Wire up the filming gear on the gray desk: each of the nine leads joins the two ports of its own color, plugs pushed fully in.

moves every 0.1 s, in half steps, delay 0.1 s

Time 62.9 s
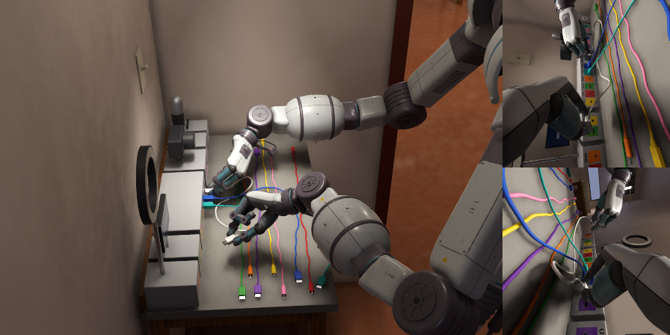C535 R462760597426563478506473404001t517543652i525573655m509556578e608723643 L481751533431564465553511416003t518459653i524425655m509444579e573703425

R480504498
R478506497
R479506500
hold
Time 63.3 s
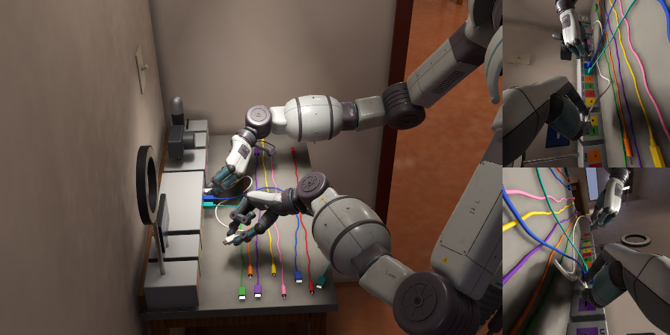C535 R461760596426563477507473404000t516544652i525573655m509556578e607723643 L481751533431564465553511416003t518459653i524425655m509444579e573703425

hold
hold
R485504500t505520494i503479493
R490504499t500499500i500499500 L496504499
R494502498i500501500
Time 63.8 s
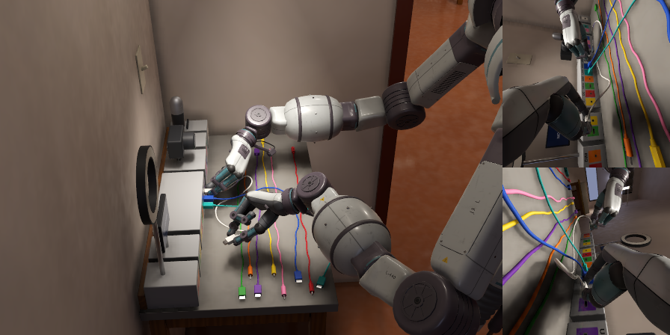C535 R461760596426563477506473404000t516544652i525574655m509556578e607723643 L481751533431564465553511416003t518459653i524425655m509444579e573703425

R498502499
R500500500t500500499
R501498498i499501500
R501492498t500497500i499504500
